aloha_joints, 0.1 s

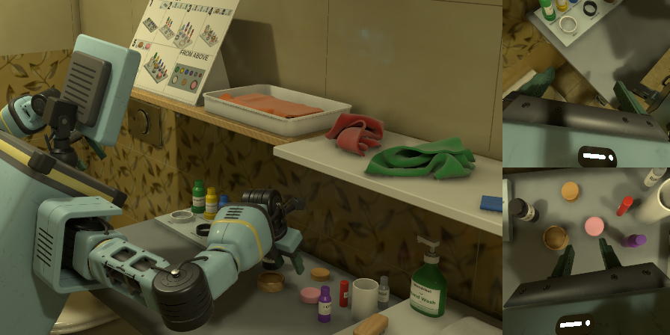R joints 115 91 -64 119 89 -74 16, 488 -448 105, 50 11 -86, 21 -98 0, 47. L joints 94 83 -15 140 119 -82 8, 354 256 206, 35 -51 -79, -82 -58 0, 110. Torso joints 266. Base. Camera -514 -1551 832, 60 74 -31, 78 -63 0
[1.645, 1.449, -0.254, 2.435, 2.078, -1.434, 0.136, 1.00, 2.008, 1.596, -1.122, 2.073, 1.556, -1.288, 0.281, 0.43, 0.266, 0.000, 0.000, 0.000]

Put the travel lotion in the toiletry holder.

[1.647, 1.447, -0.255, 2.435, 2.077, -1.436, 0.137, 1.00, 1.979, 1.665, -1.125, 2.000, 1.604, -1.249, 0.155, 0.43, 0.266, 0.000, 0.000, 0.000]
